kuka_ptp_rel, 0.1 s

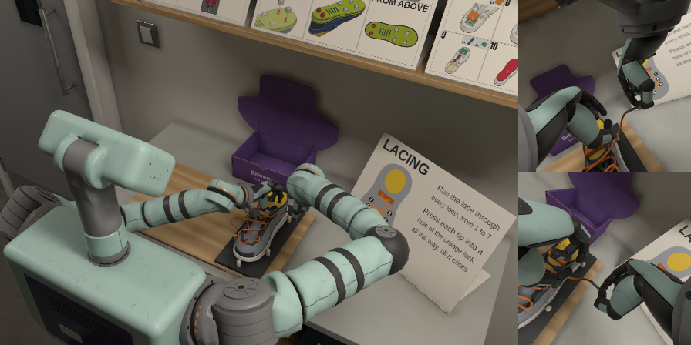R joints 76 48 -79 94 83 -71 95, 527 -103 156, -20 19 -96, 98 -2 -21, 0, tips 15 33 91, 16 44 92, 5 37 53. L joints 41 16 -44 98 22 -73 89, 529 -45 167, 31 -41 -86, -94 1 -34, 3, tips 14 -28 91, 15 -52 92, 5 -37 62. Torso joints 358. Base. Camera -366 -492 1150, 66 37 -65, 49 -87 0

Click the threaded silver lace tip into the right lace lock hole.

R: PTP_REL {A1 0.51, A2 0.08, A3 -0.81, A4 0.02, A5 0.05, A6 0.62, A7 0.11}
L: PTP_REL {A1 1.79, A2 -1.21, A3 -0.11, A4 -1.51, A5 2.31, A6 -3.11, A7 0.92}
L: GRIP(3.0)
